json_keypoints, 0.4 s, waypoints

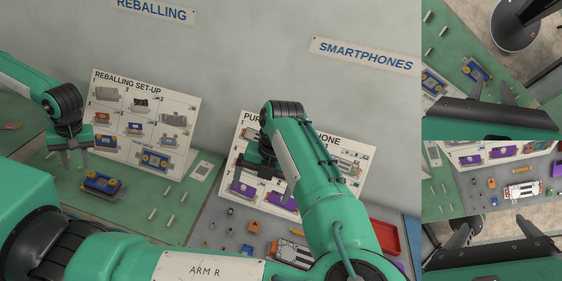R 417 -489 256, 0 0 -100, 0 -100 0, 110. L 380 16 167, 0 0 -100, -59 81 0, 38. Base. Camera -125 -486 793, 76 19 -61, 32 -94 11
{"right": {"points": [416.8, -489.0, 376.2, 416.5, -423.8, 256.3, 416.5, -553.8, 256.1]}, "left": {"points": [379.8, 15.9, 286.7, 362.7, 39.6, 166.8, 396.7, -7.4, 166.7]}, "base": [0.0, 0.0, 0.000]}

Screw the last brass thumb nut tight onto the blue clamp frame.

{"done": true}
